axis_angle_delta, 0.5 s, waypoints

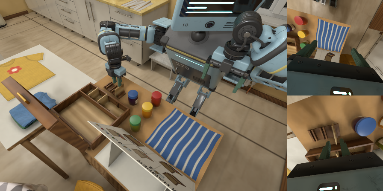R 464 -280 113, 1 -1 -100, 2 100 -1, 30. L 380 205 346, 0 0 -100, 0 100 0, 110. Base. Camera 904 248 757, -53 -40 -75, -62 79 2

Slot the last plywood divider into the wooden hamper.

right position: -0.7 0.1 -0.2; rotation: 0.24 0.97 -0.04 0.3
left position: 0.0 0.0 0.0
base: 0.0 0.0 0.0
